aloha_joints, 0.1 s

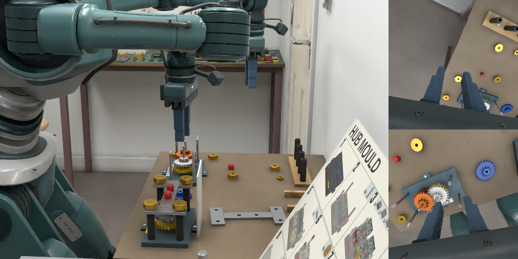R joints 89 12 -100 116 -96 81 -57, 303 19 120, 1 1 -100, -31 -95 -1, 34. L joints 95 46 -95 96 -87 88 -130, 490 226 191, 1 0 -100, 2 -100 0, 28. Torso joints 390. Base. Camera 248 -1188 485, 6 96 -28, 100 -7 -1
[1.662, 0.811, -1.652, 1.669, -1.514, 1.544, -2.265, 0.25, 1.547, 0.208, -1.742, 2.026, -1.680, 1.420, -0.994, 0.31, 0.390, 0.000, 0.000, 0.000]

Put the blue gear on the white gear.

[1.662, 0.810, -1.652, 1.669, -1.514, 1.544, -2.264, 0.25, 1.530, 0.361, -1.790, 2.151, -1.731, 1.401, -0.973, 0.31, 0.390, 0.000, 0.000, 0.000]
